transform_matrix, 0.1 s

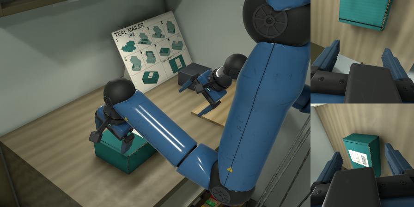R 445 -123 173, 65 2 -76, -76 -2 -65, 94. L 509 191 175, 40 -20 -89, -91 -3 -41, 94. Base. Camera -90 706 774, 55 -65 -53, -77 -64 -1
right matrix: 0.027 -0.764 0.645 0.445 -1.000 -0.021 0.018 -0.123 0.000 -0.645 -0.764 0.173; gripper: 0.094
left matrix: -0.057 -0.913 0.405 0.509 -0.980 -0.026 -0.197 0.191 0.190 -0.408 -0.893 0.175; gripper: 0.094
base: 0.000 0.000 0.000

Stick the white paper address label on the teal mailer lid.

done
